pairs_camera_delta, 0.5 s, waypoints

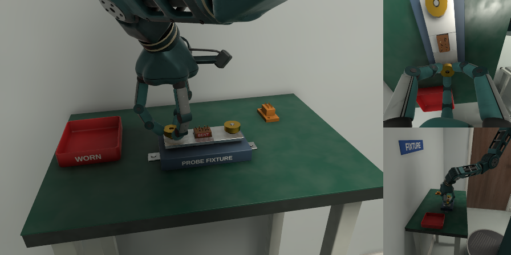R -36 0 556, 3 88 47, -49 42 -76, 22, tips 0 -19 151, 17 10 152, -16 9 151. Base. Camera 326, -4 -88 -48

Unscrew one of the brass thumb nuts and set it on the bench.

position x=+1 y=-2 z=-1 rotation rx=-0.9 ry=-42.8 rz=-23.2 grip=-12 thumb thumb_x=+0 thumb_y=-1 thumb_z=+0 index index_x=+1 index_y=+0 index_z=+0 middle middle_x=-1 middle_y=+0 middle_z=+0 | base forward=+0 left=+0 turn_left=+0.0
